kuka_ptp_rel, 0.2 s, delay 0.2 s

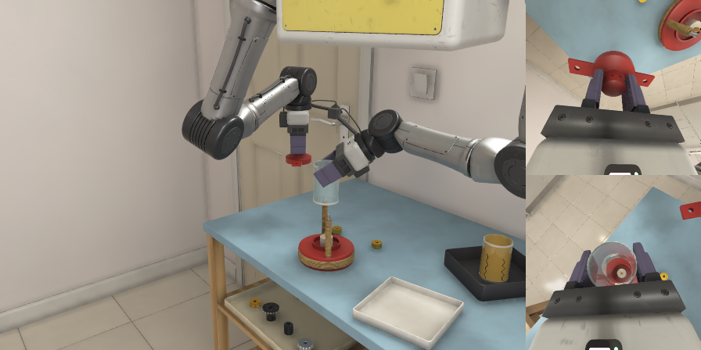R joints 19 -1 -77 87 64 -58 119, 165 237 218, -47 67 -57, 82 57 0, 57. L joints -19 19 17 120 24 -105 124, 276 401 223, 0 0 -100, -79 -62 0, 32. Torso joints 666. Base. Camera -713 -417 598, 68 65 -33, 69 -73 -3

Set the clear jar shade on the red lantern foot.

R: PTP_REL {A1 -0.93, A2 -0.53, A3 0.05, A4 -4.62, A5 1.54, A6 1.84, A7 -4.65}
R: GRIP(53.5)
L: GRIP(24.3)
